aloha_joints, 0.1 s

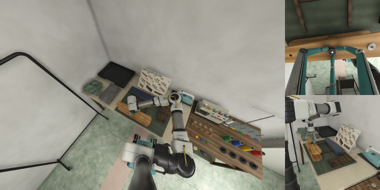R joints 89 -3 -111 105 83 -70 -108, 385 193 933, -1 0 -100, -80 -60 1, 33, tips 0 -23 199, 20 11 199, -20 12 200. Torso joints 481. Base. Camera 42 13 1989, 48 11 -87, 23 -97 0
[1.545, -0.051, -1.938, 1.836, 1.447, -1.230, -1.879, 0.19, 0.000, -0.023, 0.199, 0.020, 0.011, 0.199, -0.020, 0.012, 0.200, 0.481, 0.000, 0.000, 0.000]

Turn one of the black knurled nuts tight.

[1.542, -0.052, -1.937, 1.833, 1.446, -1.230, -1.862, 0.14, 0.000, -0.015, 0.199, 0.014, 0.008, 0.199, -0.016, 0.009, 0.200, 0.481, 0.000, 0.000, 0.000]
